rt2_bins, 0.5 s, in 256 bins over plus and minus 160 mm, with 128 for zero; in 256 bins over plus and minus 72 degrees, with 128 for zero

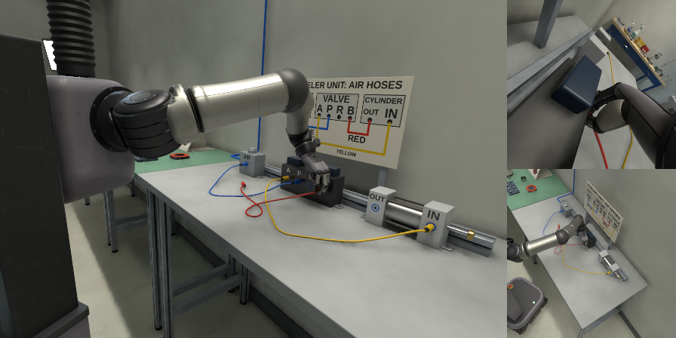R 516 -384 55, 8 -5 -100, -57 -82 0, 8, tips 9 29 104, 19 50 106, 4 50 106, -8 36 47. Base. Camera -287 -524 319, 88 40 -26, 43 -90 5

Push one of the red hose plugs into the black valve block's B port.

0 111 154 155 129 130 136 185 130 123 129 128 134 128 128 134 128 128 127 131 128 128 128
